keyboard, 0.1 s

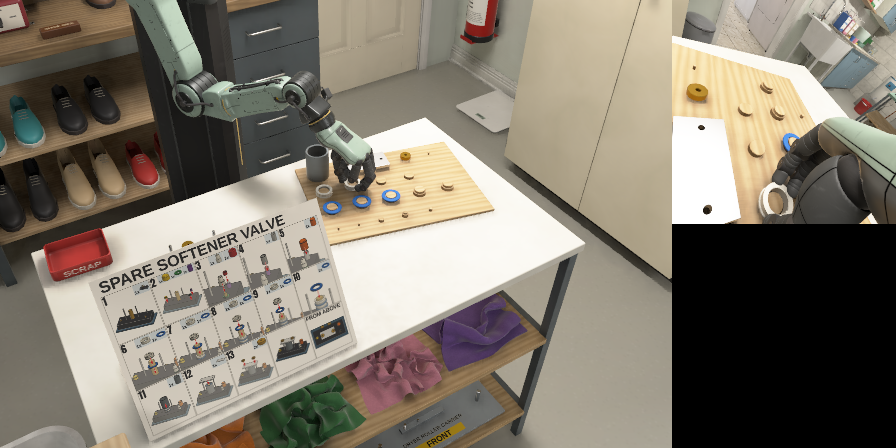R 30 1008 1311, -1 100 0, 88 1 -47, 30, tips 20 31 148, 31 81 150, 8 78 150, -14 52 67. Base. Camera 1042, -1 66 75, 100 1 0

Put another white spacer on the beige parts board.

> f1 x14 thumb 0 -10 3 index 1 6 2 middle 0 5 2
